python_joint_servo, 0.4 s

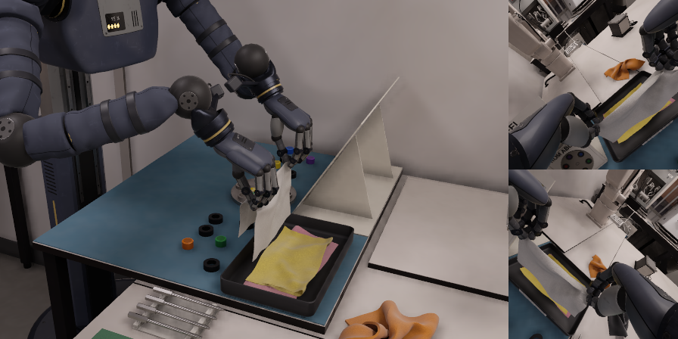R joints 39 33 -40 97 42 -70 17, 594 -148 188, 0 7 -100, 92 40 2, 0, tips 15 42 123, 21 56 125, 4 56 124, -12 51 121, -27 54 109. L joints 37 12 -47 102 7 -93 52, 555 36 188, 2 -3 -100, -100 -6 -2, 0, tips 15 -42 122, 21 -55 125, 4 -53 124, -12 -50 122, -28 -53 109. Torso joints 770. Base. Camera 1119 -926 670, -51 75 -41, 82 57 2
right.servo_j([0.688, 0.571, -0.694, 1.693, 0.739, -1.215, 0.296])
right.gripper.move(0.000)
right.move_thumb(0.015, 0.042, 0.123)
right.move_index(0.021, 0.056, 0.125)
right.move_middle(0.004, 0.056, 0.124)
right.move_ring(-0.012, 0.051, 0.121)
right.move_little(-0.027, 0.054, 0.109)
left.servo_j([0.651, 0.214, -0.825, 1.779, 0.128, -1.620, 0.913])
left.gripper.move(0.000)
left.move_thumb(0.015, -0.042, 0.122)
left.move_index(0.021, -0.055, 0.125)
left.move_middle(0.004, -0.053, 0.124)
left.move_ring(-0.012, -0.050, 0.122)
left.move_little(-0.028, -0.053, 0.109)
torso.move(0.770)
base.move(0.000, 0.000, 0.000)

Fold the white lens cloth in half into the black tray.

right.servo_j([0.685, 0.573, -0.693, 1.700, 0.737, -1.215, 0.299])
right.move_thumb(0.016, 0.048, 0.120)
right.move_index(0.020, 0.051, 0.123)
right.move_middle(0.004, 0.055, 0.124)
left.servo_j([0.649, 0.215, -0.826, 1.785, 0.126, -1.622, 0.915])
left.move_thumb(0.016, -0.048, 0.120)
left.move_index(0.021, -0.051, 0.123)
